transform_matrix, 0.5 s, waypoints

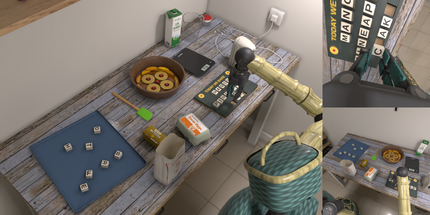R 394 -672 93, 0 1 -100, -99 16 1, 27. Base. Camera 147 506 1217, 33 -59 -74, -85 -52 4
matrix: -0.159 -0.987 -0.004 0.394 -0.987 0.159 0.013 -0.672 -0.013 0.006 -1.000 0.093; gripper: 0.027
base: 0.000 0.000 0.000

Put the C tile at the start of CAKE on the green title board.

matrix: -0.163 -0.987 -0.001 0.389 -0.987 0.163 0.006 -0.682 -0.006 0.002 -1.000 0.068; gripper: 0.000
